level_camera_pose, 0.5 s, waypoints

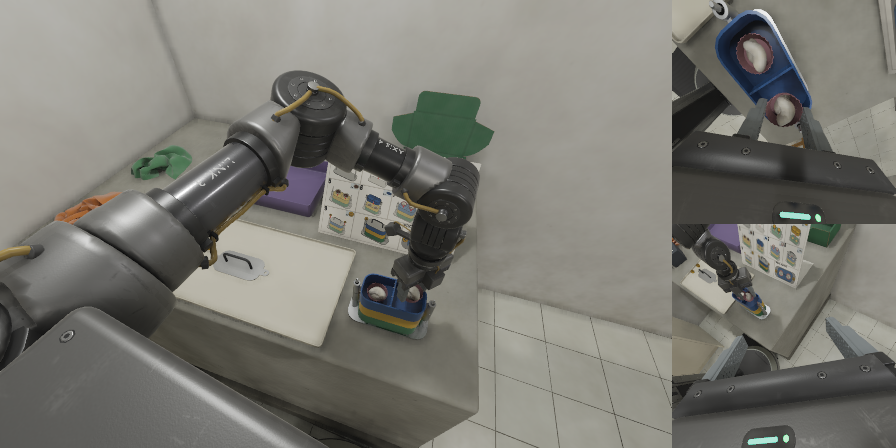R 447 282 132, -30 71 64, 90 0 43, 110. L 169 561 329, 0 100 0, 89 0 45, 47. Base. Camera 709, 0 73 69, 100 0 0
R612571283470571564590500543110 L542640332500600500589500545047 B500500500

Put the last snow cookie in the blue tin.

L542646332500600500589500545045
